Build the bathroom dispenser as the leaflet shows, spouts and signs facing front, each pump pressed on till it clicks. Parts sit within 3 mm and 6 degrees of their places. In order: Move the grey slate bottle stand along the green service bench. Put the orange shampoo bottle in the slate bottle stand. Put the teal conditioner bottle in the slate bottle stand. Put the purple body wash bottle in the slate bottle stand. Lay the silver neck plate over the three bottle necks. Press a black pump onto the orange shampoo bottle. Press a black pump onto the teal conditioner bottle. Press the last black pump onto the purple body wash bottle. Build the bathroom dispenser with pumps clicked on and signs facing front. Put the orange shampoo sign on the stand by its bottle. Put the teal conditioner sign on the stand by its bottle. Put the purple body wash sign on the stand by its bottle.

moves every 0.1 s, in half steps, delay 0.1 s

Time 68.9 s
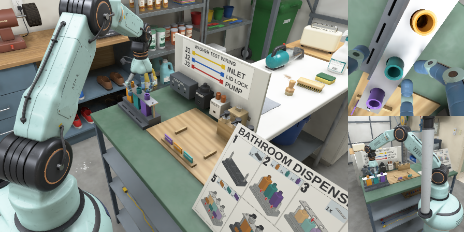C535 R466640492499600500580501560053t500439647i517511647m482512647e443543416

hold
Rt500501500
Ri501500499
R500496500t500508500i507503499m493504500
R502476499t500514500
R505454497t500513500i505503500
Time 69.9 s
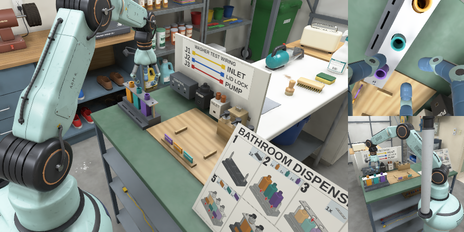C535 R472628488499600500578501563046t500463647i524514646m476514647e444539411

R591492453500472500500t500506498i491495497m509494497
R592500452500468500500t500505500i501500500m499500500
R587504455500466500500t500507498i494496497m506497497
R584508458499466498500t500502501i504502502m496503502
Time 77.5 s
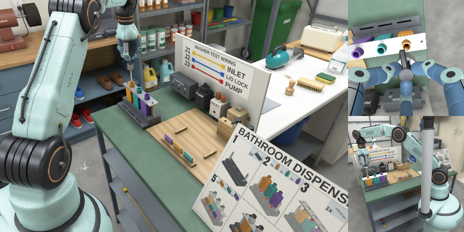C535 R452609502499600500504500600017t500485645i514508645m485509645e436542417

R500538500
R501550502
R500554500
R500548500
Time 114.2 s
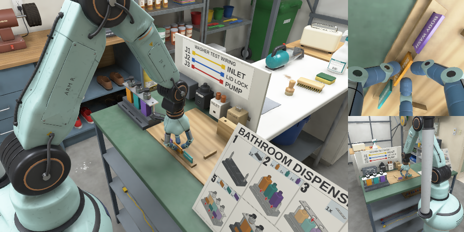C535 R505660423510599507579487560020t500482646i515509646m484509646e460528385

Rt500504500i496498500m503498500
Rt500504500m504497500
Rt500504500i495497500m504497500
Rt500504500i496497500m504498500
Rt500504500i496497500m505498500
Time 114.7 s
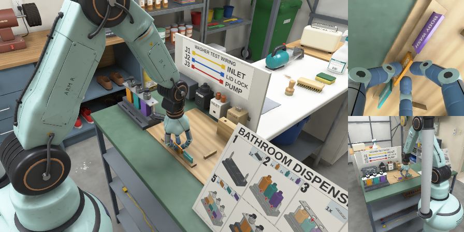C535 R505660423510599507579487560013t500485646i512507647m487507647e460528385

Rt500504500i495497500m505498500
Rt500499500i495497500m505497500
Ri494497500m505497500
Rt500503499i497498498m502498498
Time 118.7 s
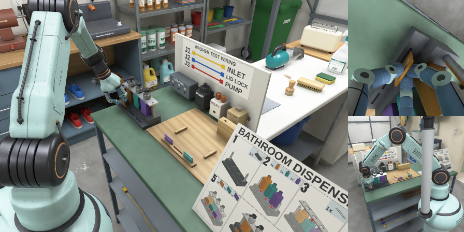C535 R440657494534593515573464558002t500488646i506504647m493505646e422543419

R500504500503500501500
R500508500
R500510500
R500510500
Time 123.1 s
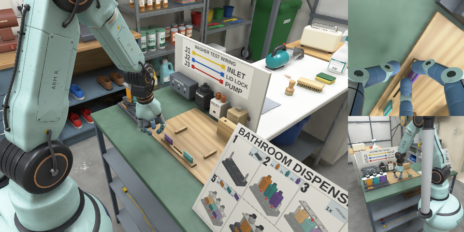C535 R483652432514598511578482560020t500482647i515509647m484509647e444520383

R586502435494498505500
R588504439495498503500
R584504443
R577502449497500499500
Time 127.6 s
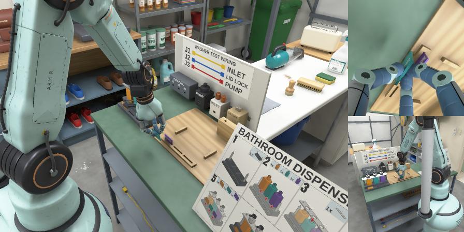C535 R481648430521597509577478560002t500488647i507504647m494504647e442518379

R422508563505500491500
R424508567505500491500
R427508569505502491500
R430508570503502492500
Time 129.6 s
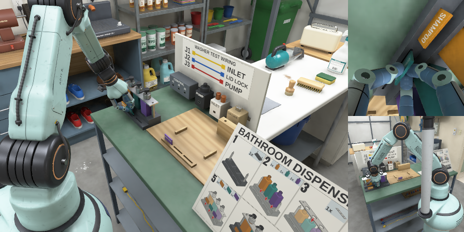C535 R450658481536593513573464558002t500488647i507504647m494504647e427537413

R499506503
R498502505
R503502505504500503500
R508502503508500507500
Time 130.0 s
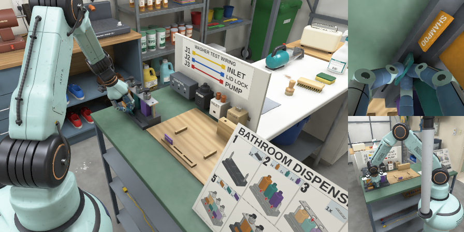C535 R450659482535593513573464558002t500488647i506505647m494504647e427538414

R512504501510498506500
R510506502509498505500
R507508501504500504500
R505508502
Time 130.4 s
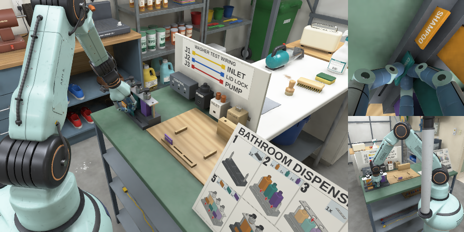C535 R452660482531593519574463556002t500488647i507505647m494505647e429537413

hold
hold
hold
Rt500504498i496497497m504496497
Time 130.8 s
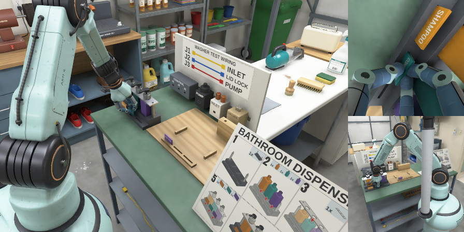C535 R452661482530593519575464556003t500488647i507505647m494505647e430537413

R501498502t500500499i501500498m499499498
Rt500496500i507503500m493503500
R500496500t500495500i508504500m491504500
R500490500t500495500i508504501m491504501
R500486500t500497500i507504501m493504501
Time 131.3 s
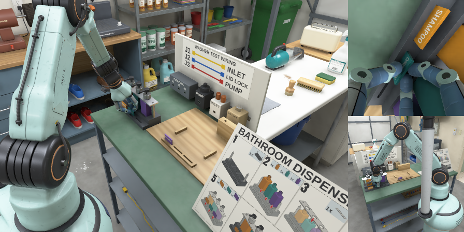C535 R452660482531593519574464556011t500484647i511506646m489506646e430537413

R503490501t500499500
hold
R500500500i499500500m501500500
Ri498499500m502499500
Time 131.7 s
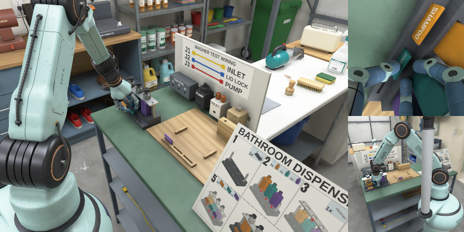C535 R453658482531593519574464556023t500482647i518510647m483510647e430536412

hold
hold
R496490497
R490478489
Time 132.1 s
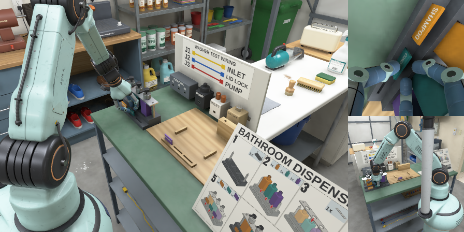C535 R452658482531593519574464556020t500482647i516509647m484509647e429536412

R483468470
R480464450
R490472425499500503500
R503484407496500504500
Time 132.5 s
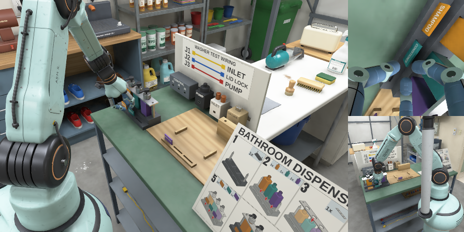C535 R449651474530593520574464556020t500482647i516509647m484509647e428530405

R524496404493500508500
R541502406492500511500
R555504413491500513500
R566504421491500513500
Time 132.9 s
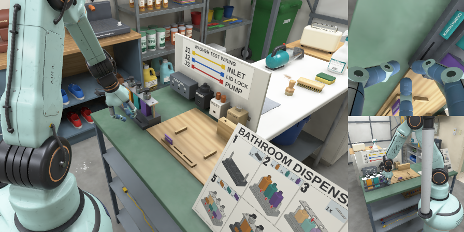C535 R455650453524596516576471558020t500482647i516509647m484509647e431522392

R576506433490498512500
R586506444490498512500
R592504457492500511500
R598504467494500510500
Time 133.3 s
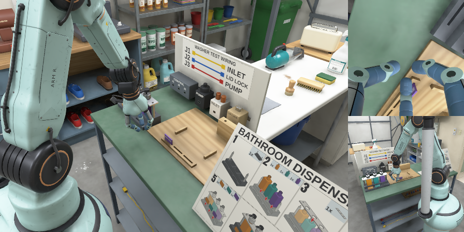C535 R472652438514598510578482560020t500482647i516509647m484509647e439520385

R596504482495498507500
R587504491
R567502496497500499500
R546502498
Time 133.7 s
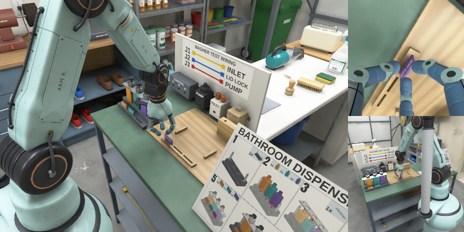C535 R492652434509599508578488561020t500482647i516509647m484509647e450523386

R524500499
R507500501
hold
hold
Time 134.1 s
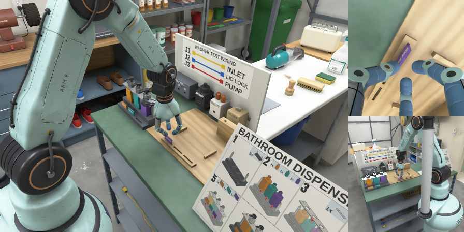C535 R496653434510599507578488561020t500482647i516509647m484509647e453525386

hold
R499516503t500499500i501501500m499501500
R500532504
R502534504
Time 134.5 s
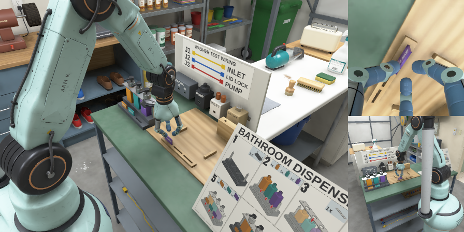C535 R496654434510599507578488561021t500482647i516509647m484509647e453525387

R501528502
R499516498
hold
R500500500
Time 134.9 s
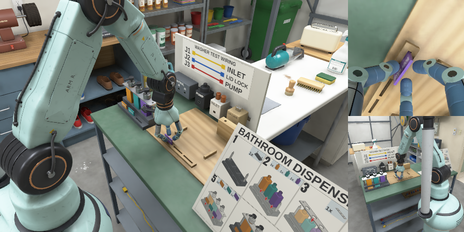C535 R496660435510599507578488561022t500481647i517510647m484510647e456528391

hold
Rt500505500i496497500m505497500
hold
Rt500505500i495497500m505497500
Rt500505500i495497500m505497500
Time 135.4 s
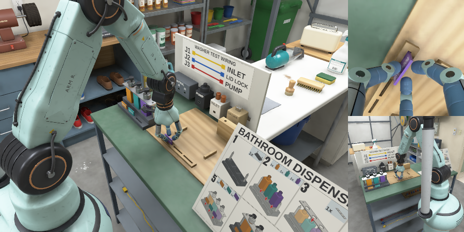C535 R496660435510599507578488561018t500483647i515509647m486509647e456528391

Rt500505500i495497500m505497500
Rt500505500i495497500m505496500
Rt500500499i494497499m506496499
Ri494496499
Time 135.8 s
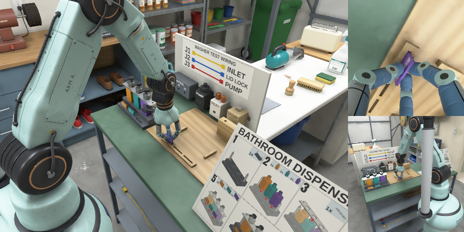C535 R496660435510599507578488561007t500488647i510506648m491506648e456528391

Rt500506497i495496496m506496496
Rt500509497i494496496m506496495
R500498500i495497496
R500488500
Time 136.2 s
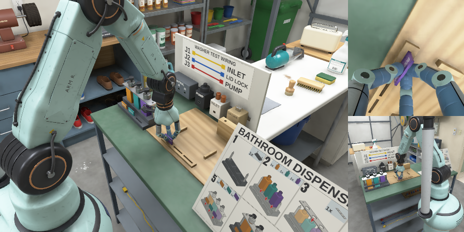C535 R496660435510599507578488561002t500488647i507505647m494504647e456528391

R500476500t500506498
R500472500
R500474500
R500484500
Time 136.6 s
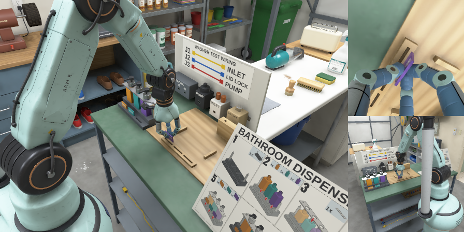C535 R496656435510599507578488561002t500489648i507505647m494505647e454526388

hold
hold
hold
R479496502
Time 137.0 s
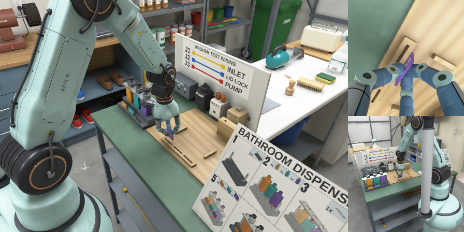C535 R496654435510599507578488561002t500489648i507505647m494505647e453525387

R453490503501502497500
R428490509503502492500
R415496513504500489500
R426498517504498489500
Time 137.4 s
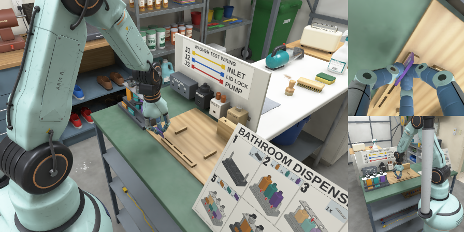C535 R484652436514599508578484560002t500489648i507505647m494505647e447523386

R442500518505498491500
R453502519505500491500t500507496m505496497
R454502520505500491500
R453502523503500492500
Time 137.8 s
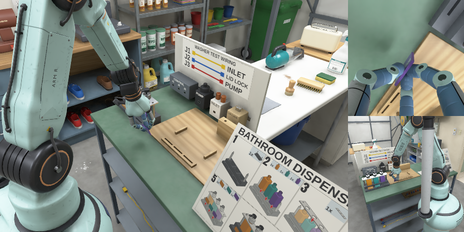C535 R473652440521597511576476560002t500489647i507505647m494505647e440521386

R455502527503500492500
R459502529503500492500
R459502534505500491500
R456502551505500491500
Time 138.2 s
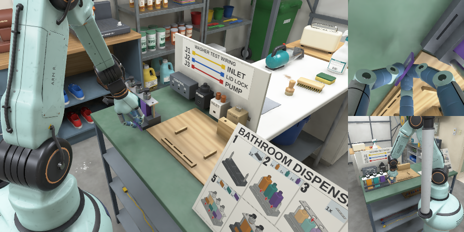C535 R462652447529595513574469559002t500489647i507505647m494505647e435521390

R457506566503500492500
R475514572502500495500
R500520569
R519518553
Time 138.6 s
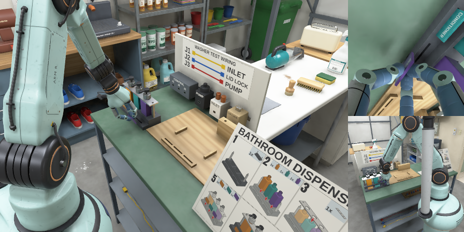C535 R455654459534593515573464559002t500489647i507505647m494505647e430526399

R526514534
R517508516502500499500
hold
hold
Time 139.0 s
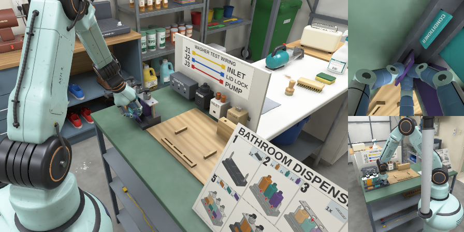C535 R460657467534593515573464559002t500489647i507505647m494505647e432531405

hold
R500504500
R498508501500498500500
R498508501
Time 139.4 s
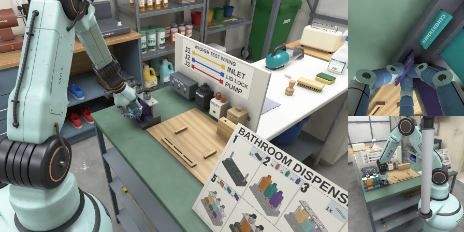C535 R459658467534593515573464558002t500489647i507505647m494505647e432531405

R500508500
R499506503
R498504505
R505502506504500503500
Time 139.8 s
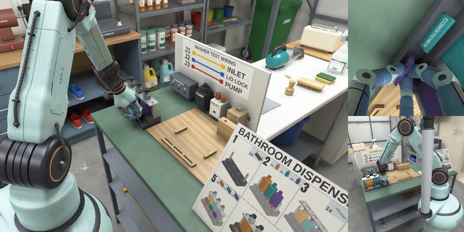C535 R459659468534593515572464559002t500489647i506505646m494505647e432532406

R512502505510500506500
R511504504511500508500
R510506502507500505500
R507508501504500503500
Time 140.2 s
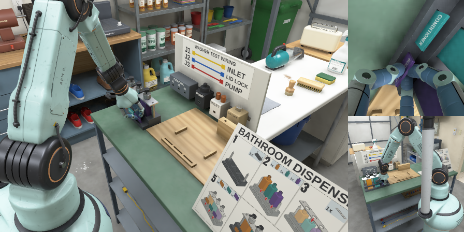C535 R461660469530593520573464557002t500489647i506506646m494505647e434531406

R505508502
hold
hold
hold
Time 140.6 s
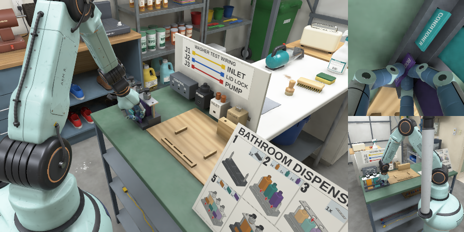C535 R462661469529593521574464557003t500489647i507506647m494506647e435532406

Rt500505498i496496497
R501498502t500500499i501499498m499499498
R501496502t500495500i507502500m493502500
R500496500t500494500i508503500m491503500
R500490500t500494500i508503501m491503501
R500486500t500497500i506503501m494503500
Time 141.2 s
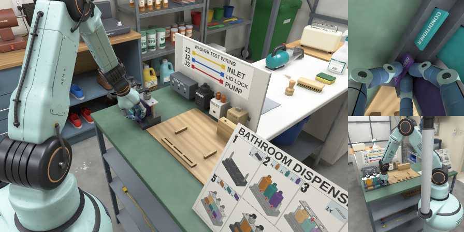C535 R462660469529593522574464557009t500486647i510507646m490506646e435532406

R500490500m496503500
Ri501500500m499501500
Ri499500500m501500500
hold
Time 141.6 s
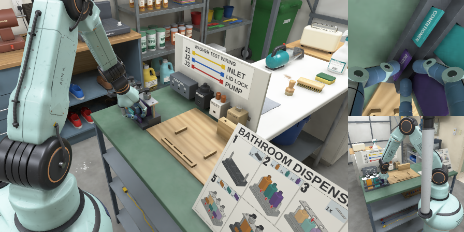C535 R462658469529593522574464557022t500482647i517510647m483509646e435531404

hold
R499490498t500495500i504502500m496502500
R493478495
R483466488
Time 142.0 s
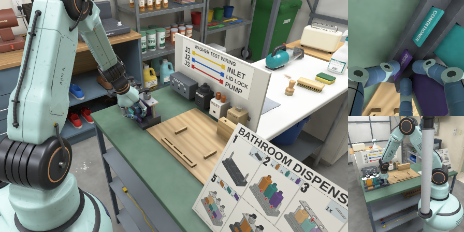C535 R462658469529593522574463557023t500481647i517510647m483510646e435530404

R475456481t500499500
R463444471
R459434467
R460436468
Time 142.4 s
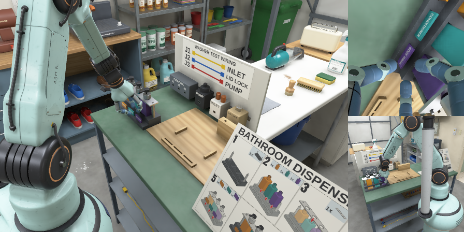C535 R456648465529593522574463557030t500477647i520511647m480511646e431524395

R463444471
R472458478
R480470486
R490486494
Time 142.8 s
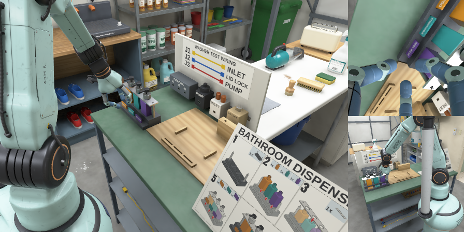C535 R448635459529593522574463557030t500477647i520511647m480511646e427517382

R497496499
hold
hold
hold
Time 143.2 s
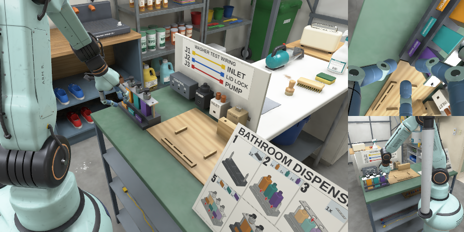C535 R447633458529593522574464557030t500477647i520511647m480511646e427517380

hold
hold
hold
hold
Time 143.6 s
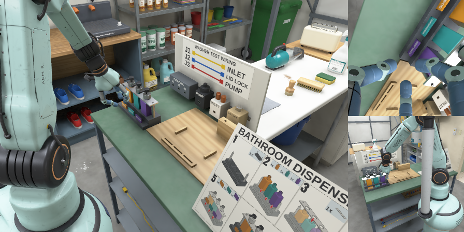C535 R447633458529593522574464557030t500477647i520511647m480511646e427517380

hold
hold
hold
hold
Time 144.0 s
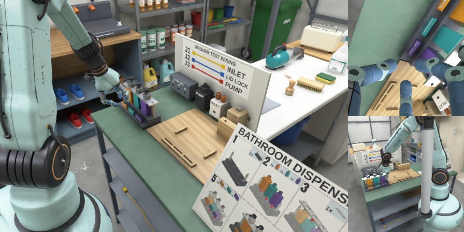C535 R447633458529593522574464557030t500477647i520511647m480511646e427517380

done
